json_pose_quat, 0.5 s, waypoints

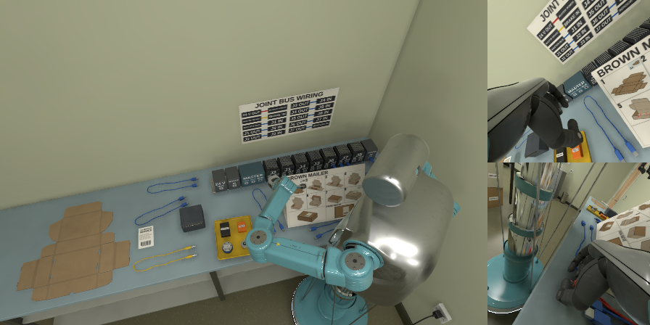R 12 -317 6, -12 19 -97, 72 69 4, 7, tips 17 31 106, 18 63 107, 6 43 74. L 454 -37 293, 0 0 -100, -85 52 0, 16, tips 17 -25 106, 17 -69 108, 6 -44 75. Base. Camera 72 660 1492, 40 -49 -78, -82 -58 -5
{"right": {"position": [0.012, -0.317, 0.006], "rotation": [0.093, -0.390, -0.914, -0.063], "gripper": 0.007, "thumb": [0.017, 0.031, 0.106], "index": [0.018, 0.063, 0.107], "middle": [0.006, 0.043, 0.074]}, "left": {"position": [0.454, -0.037, 0.293], "rotation": [0.003, 0.490, -0.872, 0.001], "gripper": 0.016, "thumb": [0.017, -0.025, 0.106], "index": [0.017, -0.069, 0.108], "middle": [0.006, -0.044, 0.075]}, "base": [0.000, 0.000, 0.000]}

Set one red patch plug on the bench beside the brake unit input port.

{"right": {"position": [0.022, -0.327, -0.002], "gripper": 0.008, "thumb": [0.017, 0.030, 0.106], "index": [0.018, 0.064, 0.107], "middle": [0.006, 0.043, 0.075]}, "left": {"middle": [0.005, -0.044, 0.074]}}
